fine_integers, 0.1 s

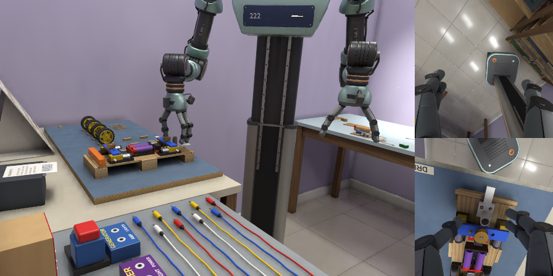R 306 -288 93, 2 1 -100, 43 90 2, 72, tips 0 -45 145, 12 44 147, -12 44 147. L 256 254 147, 0 0 -100, 0 -100 0, 126, tips 0 75 145, 12 -74 147, -12 -74 147. Base. Camera 1281 94 379, -93 -26 -27, -27 96 4
30568,-28769,9294,6926,30484,226,7229,0,-4526,14530,1151,4427,14671,-1151,4398,14672,25642,25372,14737,-31403,56,-31,12610,0,7511,14546,1151,-7406,14655,-1151,-7405,14655,0,0,0

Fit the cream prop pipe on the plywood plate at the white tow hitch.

30586,-28869,9533,6902,30482,225,7405,0,-4664,14529,1152,4484,14656,-1151,4438,14672,25654,25346,14742,-31403,56,-31,12610,0,7516,14543,1151,-7409,14652,-1151,-7409,14652,-2,-2,0
